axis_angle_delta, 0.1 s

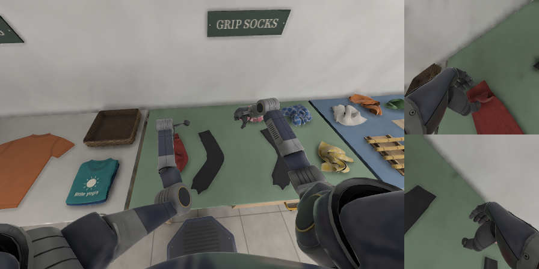R 608 -286 923, 0 0 -100, 98 19 0, 52, tips 15 13 124, 21 81 126, 4 80 125, -13 81 122, -28 83 109. L 627 111 843, 0 0 -100, -98 -19 0, 42, tips 15 -18 124, 21 -75 125, 4 -76 126, -13 -76 121, -27 -78 109. Base. Camera 109 -11 1492, 61 -7 -79, -12 -99 0

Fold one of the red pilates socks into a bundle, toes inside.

right position: 0.0 0.0 0.0; thumb: 0.0 -0.1 0.0; index: 0.0 0.0 0.0; middle: 0.0 0.0 0.0; ring: 0.0 0.0 0.0; little: 0.0 0.0 0.0
left position: 0.0 -0.1 -1.2; gripper: 4.1; thumb: 0.0 0.0 0.0; index: 0.0 0.0 0.0; middle: 0.0 0.1 0.0; ring: 0.0 0.0 0.0; little: 0.0 0.0 0.0
base: 0.0 0.0 0.0
